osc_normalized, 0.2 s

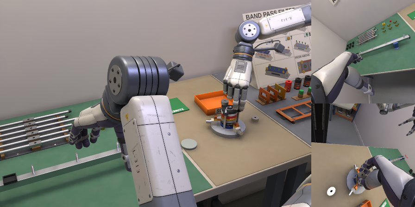R 484 -108 95, 1 0 -100, -41 91 0, 17, tips 16 31 124, 24 63 125, 6 62 125, -10 40 62, -21 40 56. L 438 445 241, 0 0 -100, -100 0 0, 96, tips 15 12 123, 21 -106 124, 4 -106 125, -13 -107 122, -28 -104 102. Base. Camera -7 771 665, 61 -62 -50, -72 -70 -1

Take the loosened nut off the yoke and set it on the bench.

[0.002, 0.001, -0.001, 0.009, -0.005, 0.629, 0.95, 0.000, 0.000, 0.000, 0.000, 0.000, 0.000, 0.000, 0.000, 0.000, 0.000, 0.000, 0.000, -0.002, 0.000, -0.010, 0.000, 0.000, 0.000, 0.000, 0.000, 0.000, -1.00, 0.000, 0.000, 0.000, 0.000, 0.000, 0.000, 0.000, 0.000, 0.000, 0.000, 0.000, 0.000, 0.000, 0.000, 0.000, 0.000, 0.000, 0.000]
